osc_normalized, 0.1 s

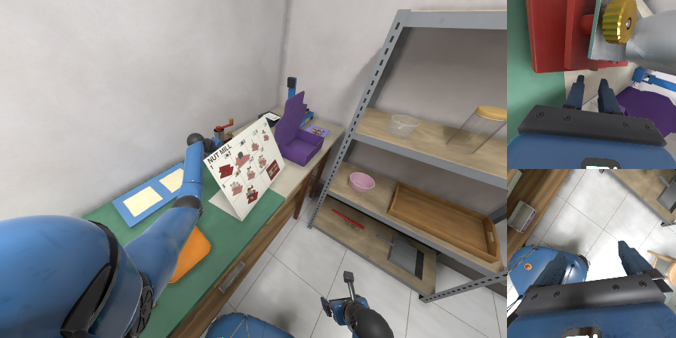R 319 -215 760, 41 0 -91, 38 -91 17, 94. L 788 414 918, 69 -23 -69, 60 -35 72, 28. Base. Camera 110 26 1486, 70 23 -67, 31 -95 0

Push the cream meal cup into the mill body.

[0.000, 0.000, 0.000, 0.000, 0.000, 0.000, -1.00, -0.073, -0.019, 0.048, 0.003, -0.002, 0.003, 0.40, 0.000, 0.000, 0.000]
